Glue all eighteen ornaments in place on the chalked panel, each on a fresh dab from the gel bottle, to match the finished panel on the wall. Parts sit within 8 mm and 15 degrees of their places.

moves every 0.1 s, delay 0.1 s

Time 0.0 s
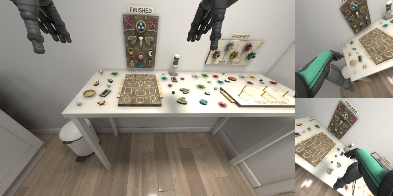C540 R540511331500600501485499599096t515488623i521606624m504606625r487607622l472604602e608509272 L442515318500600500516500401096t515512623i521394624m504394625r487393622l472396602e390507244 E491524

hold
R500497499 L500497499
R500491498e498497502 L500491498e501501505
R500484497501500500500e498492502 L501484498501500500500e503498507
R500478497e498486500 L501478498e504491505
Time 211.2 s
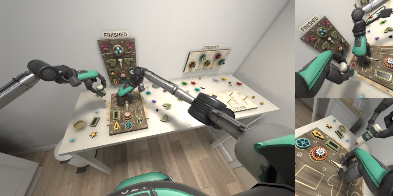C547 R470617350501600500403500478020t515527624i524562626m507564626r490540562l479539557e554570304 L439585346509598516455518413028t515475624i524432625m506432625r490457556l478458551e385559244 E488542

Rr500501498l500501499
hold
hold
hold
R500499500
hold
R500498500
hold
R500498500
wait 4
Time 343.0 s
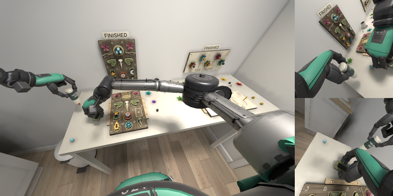C547 R439609323500600500400500507029t515524624i524568625m507569625r490541561l478540555e544553310 L404585338508598516455518412028t515474624i524432625m506431625r490457556l478458551e377550228 E488542

R552497512500491500500e546499501
R551500512500491500500e544501497
R551500512499491500500e541501494
R551500512499491500500
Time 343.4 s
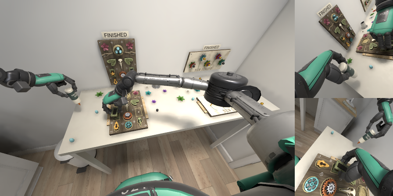C547 R464607329499600500400499493029t515524624i524568625m507569625r490541561l478540555e568552310 L404585338508598516455518412028t515474624i524432625m506431625r490457556l478458551e377550227 E488542

R551501512499491500500
R549503511499492500500
R544505510500492499500
R532507507500494499500
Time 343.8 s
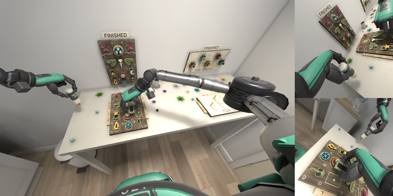C547 R483608334499600500402499482029t515524624i524568625m507569625r490541561l478540555e580553306 L404585338508598516455518412028t515474624i524432625m506431625r490457556l478458551e377550227 E488542

R518507505500497500500
R508505502
hold
R500500500500499499500
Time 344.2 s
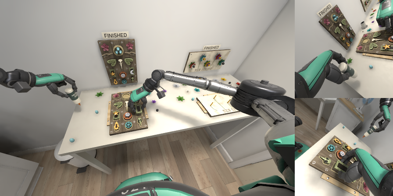C547 R490610336499600500402500478029t515524624i524568625m507569625r490541561l478540555e585555304 L404585338508598516455518412028t515474624i524432625m506431625r490457556l478458551e377550228 E488542

Re499496502
hold
R500499500
hold
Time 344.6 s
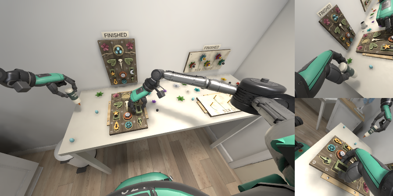C547 R490610336500600500403500477029t515524624i524568625m507569625r490541561l478540555e585553304 L404585338508598516455518412028t515474624i524432625m506431625r490457556l478458551e377550227 E488542

hold
R499502501
R497504502
R498507502
R499509500
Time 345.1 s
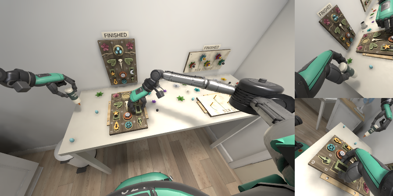C547 R489612336500600500403500477029t515524624i524568625m507569625r490541561l478540555e584554304 L404585338508598516455518412028t515474624i524432625m506431625r490457556l478458551e377550227 E488542

R500510500
R501509500
R501507500
R500505499t501504500i500498500m499498500
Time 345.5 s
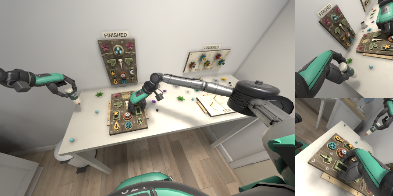C547 R489616336500600500403500477029t515524624i524568625m507569625r490541561l478540555e583556304 L404585338508598516455518412028t515474624i524432625m506431625r490457556l478458551e377550227 E488542

Rt500501500i500499500m500499500
Rt500499500i500501500m500501500
R500500500t500499500
Rt500498500i500502500m500502500
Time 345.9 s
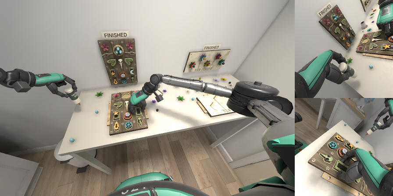C547 R489617336500600500403500477031t515523624i524569626m507569625r490541561l478540555e583556304 L404585338508598516455518412028t515474624i524432625m506431625r490457556l478458551e377550227 E488542

Rt500498500i500503500m500503500
hold
Ri500502500m500502500r500500502l500500502
Rl501499503
Rr500500503
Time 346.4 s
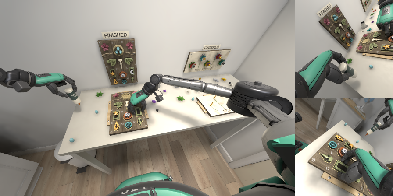C547 R489617336500600500403500477036t515521624i524572626m507573625r490541561l478540555e583556304 L404585338508598516455518412028t515474624i524432625m506431625r490457556l478458551e377550227 E488542

Rl501499502
Rr500500502l500500502
Rr500500502
R500498500l500500501
R500492500
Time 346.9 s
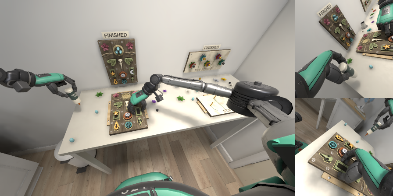C547 R489617336500600500403500477037t515521624i524573626m507573625r490541565l479539559e583556304 L404585338508598516455518412028t515474624i524432625m506431625r490457556l478458551e377550227 E488542

R500485499500501501500t500503500i500496500m500497500
R496481498500506500500t500505500i500494500m500495500
R492480498499512500500t500505500m500495500
R489486497500516500500i499498499m500498499
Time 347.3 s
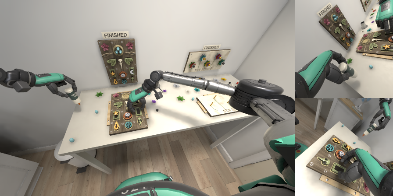C547 R487610336500600500401500483029t515524624i524568626m507569625r490541566l479539560e584554304 L404585338508598516455518412028t515474624i524432625m506431625r490457556l478458551e377550227 E488542

R487493497500518500500t500504499i499497499m500498499r500500498l500500498e501491502
R487497497500519500500t500501500i500499500m500499500r500499500l501500500
R487498496500519500500t500503499i500498500m500498500r500500499l501500499
R487498496500519500500r500500498l500501498
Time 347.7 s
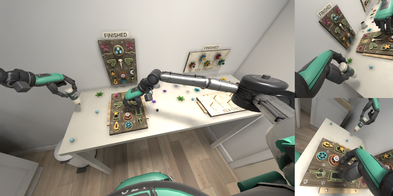C547 R482607335500600500401500511024t516527624i524566625m507567625r490540565l479539559e585551305 L404585338508598516455518412028t515474624i524432625m506431625r490457556l478458551e377550227 E488542

R487498496500519500500t499499500i500501500m500500501r500500501l500500501
R487498497500519500500
R487499497500519499500m500501500
R486500496500519499500
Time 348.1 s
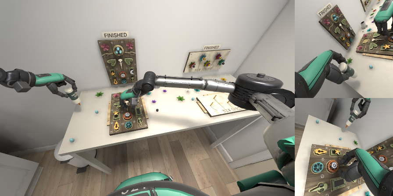C547 R476607333500600500408500538024t515527624i524566625m507567626r490540566l479539560e582550306 L404585338508598516455518412028t515474624i524432625m506431625r490457556l478458551e377550228 E488542

R486500497500519500500
R487499497500519500500
R487500496500519500500
R487500496500519500500
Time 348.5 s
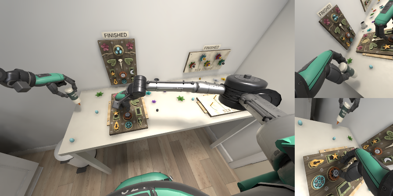C547 R470607332500600500422500563025t515527624i524566625m507567625r490540566l479539560e576553308 L404585338508598516455518412028t515474624i524432625m506431625r490457556l478458551e377550228 E488542

R487499497500519500500
R487500497500519500500
R487501496501519499500e474503503
R487502497501519499500e473502503
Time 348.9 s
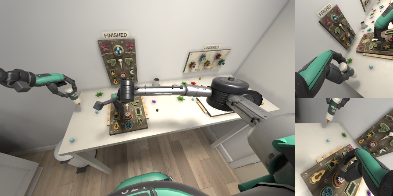C547 R464607330499600499443500582025t515527624i524567625m507567625r490540566l479539560e567556309 L404585338508598516455518412028t515474624i524432625m506431625r490457556l478458551e377550228 E488542

R487503497500519500500
R489505497500518500500
R491504498500516499500
R493504498500512499500
